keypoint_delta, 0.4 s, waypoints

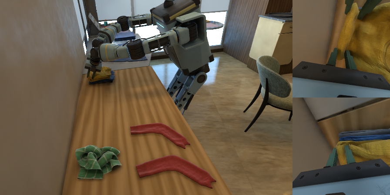R -453 585 1312, -35 90 -28, 91 39 13, 24. L -435 583 1200, -44 89 11, 89 41 21, 24. Base. Camera 1445, -2 55 84, 100 4 0

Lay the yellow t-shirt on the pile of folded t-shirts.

R495484499499501499507503501 L497483499502501501501502501 B500500500
